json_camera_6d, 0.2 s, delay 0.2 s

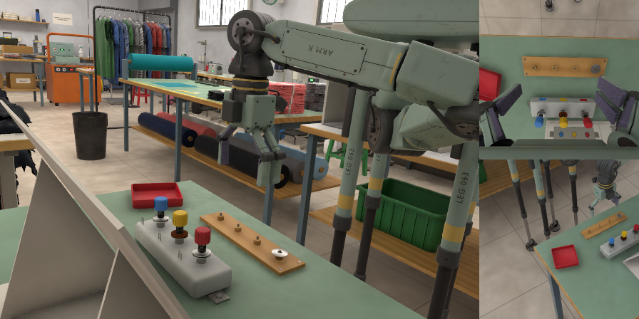R 8 26 707, -6 96 28, 61 26 -75, 120. Camera 1143, 7 -96 -27
{"arm": {"position": [0.008, 0.026, 0.707], "rotation": [0.790, -0.121, 0.602, 0.610, 0.255, -0.750], "gripper": 0.120}}

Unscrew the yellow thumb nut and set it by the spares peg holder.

{"arm": {"position": [0.000, 0.036, 0.686], "rotation": [0.799, -0.106, 0.591, 0.597, 0.251, -0.762], "gripper": 0.120}}
